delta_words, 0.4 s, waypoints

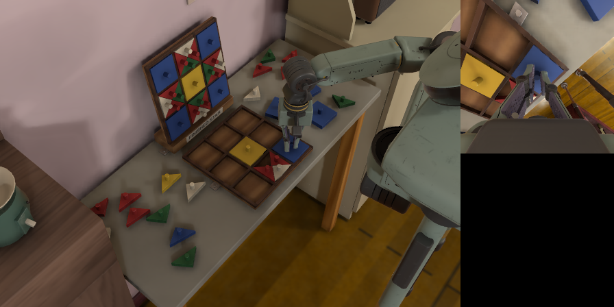R 154 1089 929, 0 100 0, 100 0 -3, 10. Base. Camera 1133, -1 77 63, 100 1 0

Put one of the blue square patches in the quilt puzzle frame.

R down 1 tipaway 0 open 10 B500500500
